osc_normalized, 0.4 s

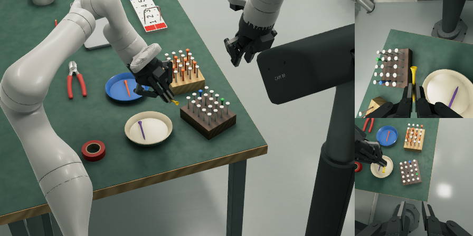R 533 -35 288, 28 14 -95, 30 -95 -5, 29. L 622 145 126, -16 -46 -87, -46 81 -35, 4. Camera -556 293 1145, 72 -11 -68, -18 -98 -3

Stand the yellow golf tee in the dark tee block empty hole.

[0.236, 0.197, 0.038, 0.027, -0.211, 0.177, 0.33, 0.004, -0.160, 0.108, -0.262, 0.259, 0.217, 1.00]
